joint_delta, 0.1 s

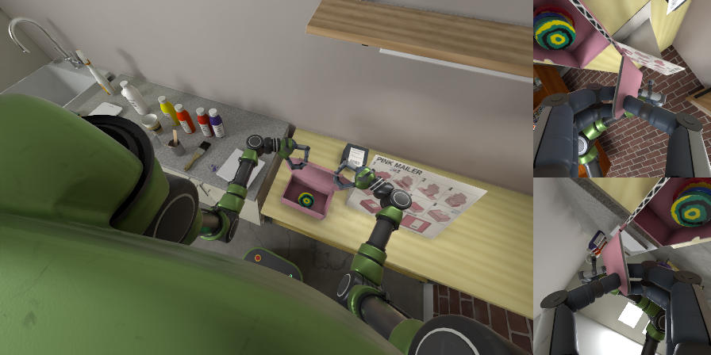R joints 8 6 90 90 -70 135, 549 -61 235, 1 88 -47, -73 -32 -61, 0, tips 0 -9 128, 12 7 129, -12 6 130. L joints 8 5 90 90 -69 135, 548 61 235, 2 -88 -47, 73 -31 61, 0, tips 0 8 128, 12 -8 129, -12 -7 130. Torso joints 780. Base. Camera 89 28 916, 42 21 -89, 45 -90 0

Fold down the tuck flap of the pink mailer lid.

R503474498565495335500t500507496i500497497m500493497 L502475497564492334501t500492495i500503498m500507496 B500500500
